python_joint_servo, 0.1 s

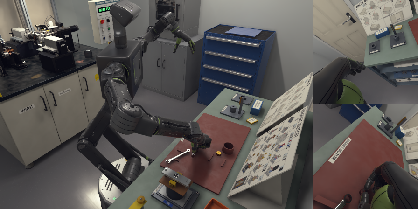R joints 95 67 -122 101 117 -33 -49, 443 -277 14, 0 0 -100, 48 88 0, 0, tips 18 35 106, 19 55 107, 7 43 72, -10 40 64, -21 39 57. L joints 83 83 -40 136 91 -98 52, 334 302 306, 0 0 -100, -100 0 0, 96, tips 15 12 123, 21 -106 124, 4 -106 125, -13 -107 122, -28 -104 102. Torso joints 436. Base. Camera 376 -1083 775, -13 84 -53, 99 15 -1
right.servo_j([1.660, 1.173, -2.135, 1.763, 2.048, -0.569, -0.858])
right.gripper.move(0.000)
right.move_thumb(0.018, 0.035, 0.106)
right.move_index(0.019, 0.055, 0.107)
right.move_middle(0.007, 0.043, 0.072)
right.move_ring(-0.010, 0.040, 0.064)
right.move_little(-0.021, 0.039, 0.057)
left.servo_j([1.446, 1.442, -0.706, 2.382, 1.582, -1.705, 0.901])
left.gripper.move(0.096)
left.move_thumb(0.015, 0.012, 0.123)
left.move_index(0.021, -0.106, 0.124)
left.move_middle(0.004, -0.106, 0.125)
left.move_ring(-0.013, -0.107, 0.122)
left.move_little(-0.028, -0.104, 0.102)
torso.move(0.436)
base.move(0.000, 0.000, 0.000)

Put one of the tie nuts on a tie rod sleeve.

right.move_thumb(0.018, 0.039, 0.104)
right.move_index(0.020, 0.051, 0.106)
right.move_middle(0.007, 0.043, 0.069)
right.move_ring(-0.010, 0.040, 0.060)
right.move_little(-0.020, 0.039, 0.055)
